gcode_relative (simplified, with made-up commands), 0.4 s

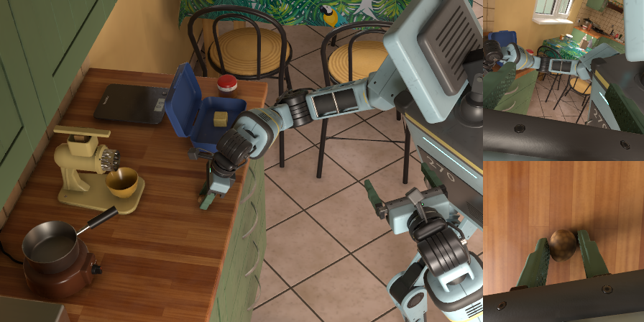R 582 -438 15, 38 -23 -90, -52 -85 0, 35. L 406 70 408, -35 -93 -7, -93 34 11, 110. Camera 1207 772 1484, -38 -61 -70, -82 56 -4

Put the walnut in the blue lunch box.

T1 G91 G1 X0.0 Y0.0 Z5.3 A0.0 B0.0 C-0.3 S22.5
